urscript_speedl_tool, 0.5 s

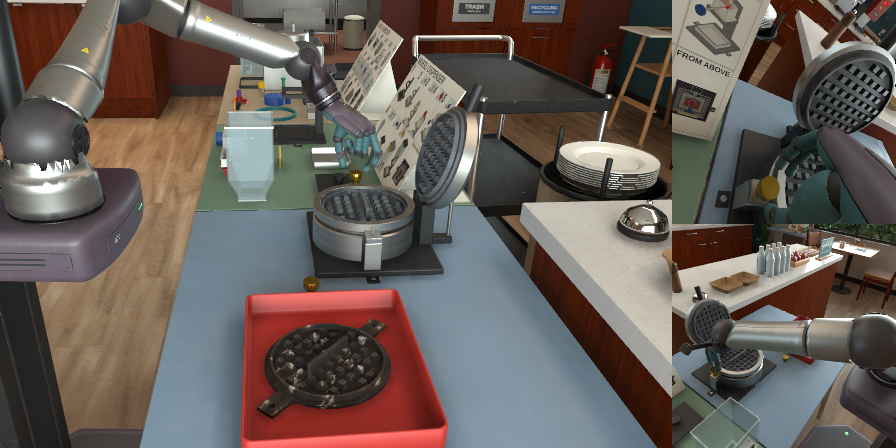R 51 451 1224, 0 100 1, 96 0 -30, 38, tips 15 20 124, 24 74 126, 7 73 125, -10 40 66, -21 39 59. Base. Camera 581, 1 44 90, 100 -2 0

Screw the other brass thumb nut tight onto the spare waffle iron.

speedl(in_tool([-0.247, 0.009, -0.016, 0.00, -0.01, -0.26]), a=5)
rq_move(155)
set_thumb([0.000, 0.000, 0.000])
set_index([0.000, 0.000, 0.000])
set_middle([0.000, 0.000, 0.000])
set_ring([0.000, 0.000, 0.000])
set_little([0.000, 0.000, 0.000])
set_base([0.000, 0.000, 0.000])
